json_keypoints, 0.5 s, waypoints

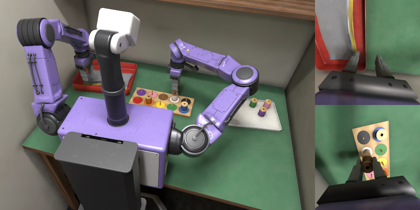R 501 -136 913, 0 -1 -100, -100 9 0, 31. L 468 314 927, 0 0 -100, -99 12 0, 48. Base. Camera -422 -210 1699, 69 12 -71, 19 -98 2
{"right": {"points": [501.0, -134.9, 1033.2, 526.0, -138.1, 913.2, 475.2, -133.6, 913.3]}, "left": {"points": [467.9, 314.5, 1047.0, 434.3, 317.8, 927.0, 501.8, 310.0, 927.1]}, "base": [0.0, 0.0, 0.000]}

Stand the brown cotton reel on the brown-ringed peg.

{"right": {"points": [508.9, -75.4, 1008.2, 529.6, -77.1, 888.2, 488.2, -73.9, 888.2]}, "left": {"points": [468.0, 314.4, 1047.0, 434.3, 317.7, 927.0, 501.8, 309.9, 927.1]}}
